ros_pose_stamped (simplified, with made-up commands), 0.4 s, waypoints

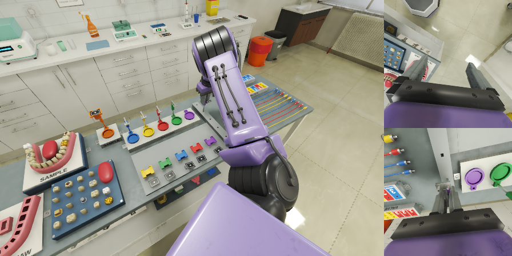R 458 -644 100, 13 -5 -99, 38 93 0, 12. L 380 448 343, 0 0 -100, 0 100 0, 94. Base. Head -53 48. Camera 98 -62 650, 40 -53 -75, -80 -61 0
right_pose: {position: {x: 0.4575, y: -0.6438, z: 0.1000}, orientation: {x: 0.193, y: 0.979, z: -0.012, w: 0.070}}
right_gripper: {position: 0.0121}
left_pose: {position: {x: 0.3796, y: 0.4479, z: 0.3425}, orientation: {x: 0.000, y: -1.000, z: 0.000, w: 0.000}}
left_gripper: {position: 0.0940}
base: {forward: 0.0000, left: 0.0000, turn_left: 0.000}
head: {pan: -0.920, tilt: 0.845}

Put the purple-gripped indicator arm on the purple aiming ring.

right_pose: {position: {x: 0.4575, y: -0.6444, z: 0.1106}, orientation: {x: 0.193, y: 0.979, z: -0.012, w: 0.070}}
right_gripper: {position: 0.0000}
left_pose: {position: {x: 0.3798, y: 0.4477, z: 0.3426}, orientation: {x: 0.000, y: -1.000, z: 0.000, w: 0.000}}
base: {forward: -0.0001, left: 0.0000, turn_left: 0.001}
